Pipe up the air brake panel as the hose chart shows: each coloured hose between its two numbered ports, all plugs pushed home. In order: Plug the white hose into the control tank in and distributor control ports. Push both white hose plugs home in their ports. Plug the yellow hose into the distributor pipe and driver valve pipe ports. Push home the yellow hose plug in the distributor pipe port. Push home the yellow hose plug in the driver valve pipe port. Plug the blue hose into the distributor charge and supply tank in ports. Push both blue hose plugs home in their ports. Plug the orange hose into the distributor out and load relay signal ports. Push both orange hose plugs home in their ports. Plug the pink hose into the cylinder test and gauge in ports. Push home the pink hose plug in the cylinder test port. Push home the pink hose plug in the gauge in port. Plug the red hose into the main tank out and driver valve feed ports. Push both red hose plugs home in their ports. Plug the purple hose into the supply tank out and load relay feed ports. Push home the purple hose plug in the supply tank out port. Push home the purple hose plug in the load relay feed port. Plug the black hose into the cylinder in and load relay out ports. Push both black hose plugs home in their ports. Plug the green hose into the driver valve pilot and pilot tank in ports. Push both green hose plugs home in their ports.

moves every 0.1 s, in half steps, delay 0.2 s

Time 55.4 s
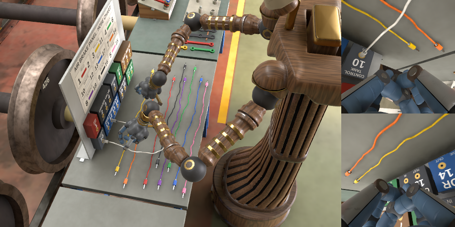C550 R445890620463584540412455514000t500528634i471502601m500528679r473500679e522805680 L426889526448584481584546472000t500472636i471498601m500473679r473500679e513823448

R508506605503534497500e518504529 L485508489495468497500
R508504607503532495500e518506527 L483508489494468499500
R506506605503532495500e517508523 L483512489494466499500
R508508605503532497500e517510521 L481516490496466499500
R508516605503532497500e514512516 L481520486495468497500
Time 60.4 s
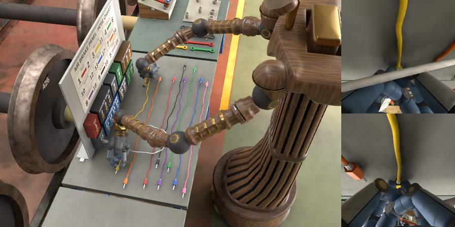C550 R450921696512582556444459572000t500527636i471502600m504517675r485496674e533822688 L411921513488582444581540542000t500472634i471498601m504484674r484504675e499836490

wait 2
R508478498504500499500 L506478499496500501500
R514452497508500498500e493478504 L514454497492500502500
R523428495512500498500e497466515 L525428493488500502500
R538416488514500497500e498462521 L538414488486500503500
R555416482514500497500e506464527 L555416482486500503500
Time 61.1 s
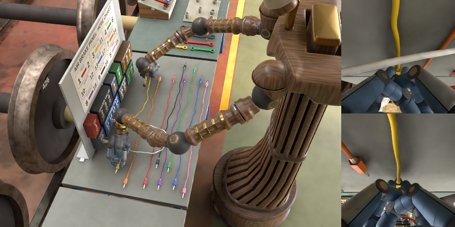C550 R451917695512580559443457570000t500528634i471502601m504516674r485496674e533820690 L412917513488580442581542541000t500472635i471498601m504484674r484504675e499835488

R569424477513500495500e510464529 L568426475486500501500e506480454
R580442475509500496500e506448527 L580440471488498501500e505468446
R588456471507500496500e498424521 L587454469492498500500e502448440
R595468467e492416512 L593468464e501432436
R599476467e491420506 L598478461497500497500e506434440
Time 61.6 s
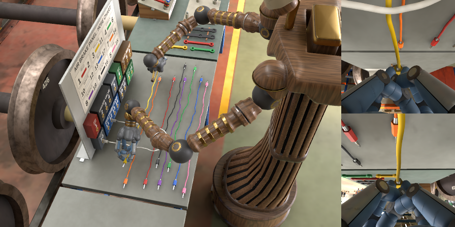C550 R467896690512573567441451564000t500528635i471502601m504516674r485496674e537807701 L428896507484573433580549534000t500472635i471498601m504484674r484504675e501828471

R601484466499502496500e494432501 L602486460e512444442
R601488466e496448501 L600488462e512444450
R601490466499502496500e503476505 L599488465499498496500e506430460
R599488465500500498500e500476502 L599488465499500496500e501414467
R598486463500498498500e492466491 L599484465499500496500e498402474
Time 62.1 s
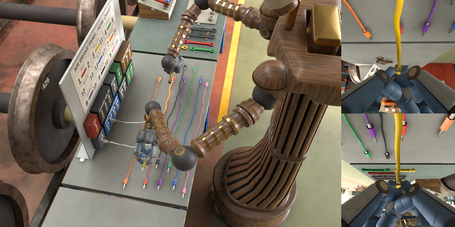C550 R494890681512571569440450562000t500528634i471502601m504516674r485496674e537786705 L454890497483571432580550532000t500472634i471498601m504485674r484504675e505811452

R594478460499496496500e494472491 L596476463501502496500e499390484
R576460453499492496500e486460481 L581460466501508494500e503394483
R555444451499486494500e476436466 L560442475500514492500e516416480
R507432458499480494500e480430463 L514432491500520492500e515428483
R462428463499476494500e487436470 L471426508500524492500e507428496
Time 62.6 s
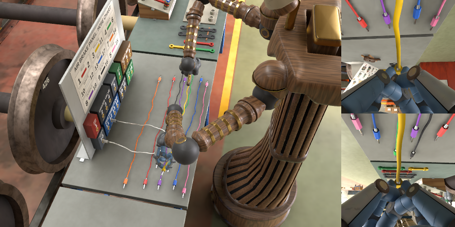C550 R519884670509571570436450559000t500528635i471502601m504516674r485496674e536776704 L480884488480571433583549527000t500472635i471498601m504485674r484504675e506784445

R438436466497472495500e490446471 L451432529502528491500e502434510
R433448465497468495500 L450446545504532491500e497448517
R439460462497464497500 L457458556505534493500e494460520
R446468456496464499500 L466466560505534493500
R452474455494464499500 L472474561505534493500
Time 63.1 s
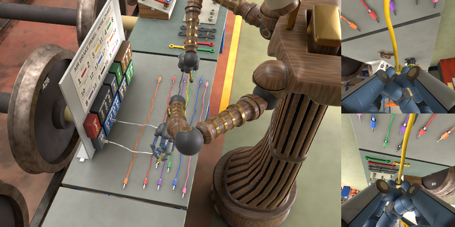C550 R509866659494572569421455541000t500528634i471502601m504516674r485496674e532759696 L473867492469574441590542506000t500472634i471498601m504485674r484504675e509765443

R454482455494464499500e497494495 L475480563507534494500
R456486456494464499500e498502498 L475486567507534494500e493506508
R458490456494464499500e500496500 L478488568507536494500
R463492459494466499500e499494496 L480492568507536494500
R465494460494470499500e500494498 L480492570507534494500
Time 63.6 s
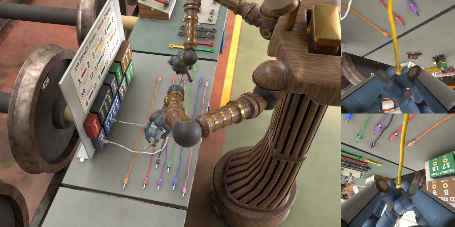C550 R493860645473576559410458513000t500528635i471502601m504516674r485496674e531755692 L464860510457579457590536477000t500472635i471498601m504485674r484504675e507760447

R465496460494468499500e502492502 L480498570509534494500
R461496459494466499500e502496502 L478502570509536494500
R458496458494464499500e503498505 L474506569507536494500
R458498456492464500500e504500507 L472512569507534492500
R456500458492464500500e504504507 L468524570507534492500
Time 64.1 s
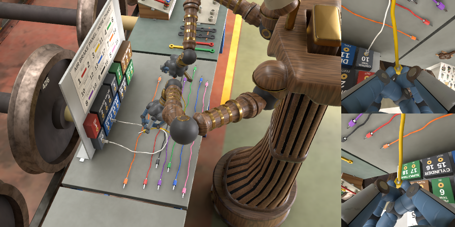C550 R481859633458579545409460486000t500528634i471502601m504516674r485496674e531752690 L457860530451584477580533450000t500472634i471498601m504485674r484504675e504760451

R455500461494464499500e504506509 L461536568507534494500
R458504466494466499500e504508507 L456552561507532496500
R461508471496470501500 L450566554505528497500
R469510478496476501500 L450578541505524497500
R474512485496482501500 L449582531504518499500
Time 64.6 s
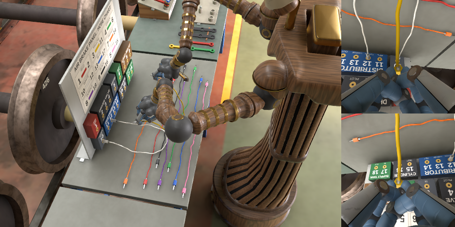C550 R468860621448582525418460459000t500528634i471502601m504516674r485496674e531752691 L446869549453588497563531429000t500472635i471498601m504485674r484504675e499767457

R477512489498486500500 L446580526502514502500e479562535
R475512489498488500500 L442578525502512502500e482558539
R475512489498490500500 L436574524502510500500e482558541
R477512489500494500500 L431568521502506500500e483556545
R481510490500496500500 L434552518500504502500e485546544
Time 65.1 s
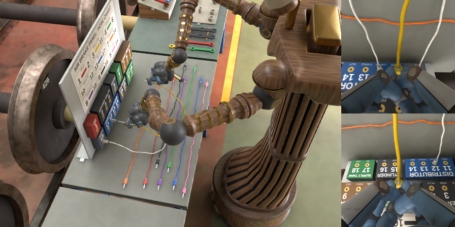C550 R459863615445582514426460446000t500528635i471502601m504516674r485496674e530756691 L430891559455589507550532420000t500472634i471498601m504485674r484504675e493783466

R486510491 L444542514500502502500e485540546
R491502494 L459528509e489528537
R495500495 L473516506
L488508501
hold
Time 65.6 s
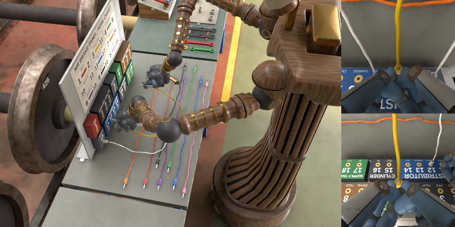C550 R453866612445582512428460443000t500528634i471502601m504516674r485496674e528758688 L413905564456589509547532418000t500472635i471498601m504485674r484504675e489793477

R502498502
hold
hold
hold
hold
hold
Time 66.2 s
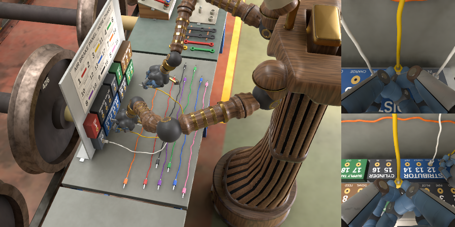C550 R453866612444582512428460444000t500528634i471502601m504516674r485496674e527759688 L411907565455589509547532418000t500472635i471498601m504485674r484504675e489795478

R504498501
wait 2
L498498502501502506500
L493500504502502510500
L493502504502502510500
L495500503502500512500
L497498503502500510500
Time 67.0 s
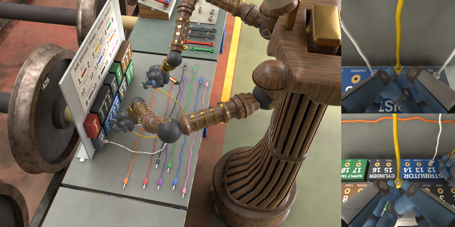C550 R453866612444582512428460444000t500528635i471502601m504516674r485496674e528759688 L410907565452587510545534418000t500472634i471498601m504485674r484504675e489796477

R502498502 L497498503502502508500
L495498503
L493498504
L491498504
L491498504
